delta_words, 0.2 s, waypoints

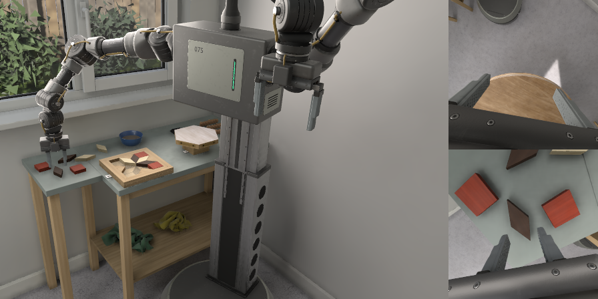R -664 834 1508, 0 100 0, 93 0 37, 49. L 142 289 774, 0 100 0, 84 0 -55, 110. Base. Camera 892, 3 43 90, 100 -6 0

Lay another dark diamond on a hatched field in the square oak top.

R left 9 down 15 away 12 cw 7 L near 1 B500500500
